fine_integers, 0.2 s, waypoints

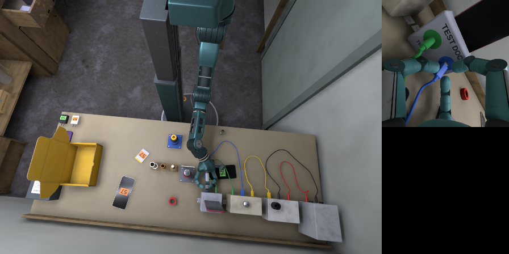R 150 -597 45, 11 -97 -23, -85 -21 48, 24, tips 0 -20 136, 18 10 137, -17 10 137. Base. Camera 55 -591 1072, -2 30 -95, 99 11 1
14954,-59714,4547,16792,-8514,8183,2351,0,-1987,13641,1752,1011,13656,-1739,1004,13652,0,0,0

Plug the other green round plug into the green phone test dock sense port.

15041,-59665,4168,16771,-8508,8169,2357,0,-2071,13665,1782,971,13584,-1739,1046,13667,-5,-1,1
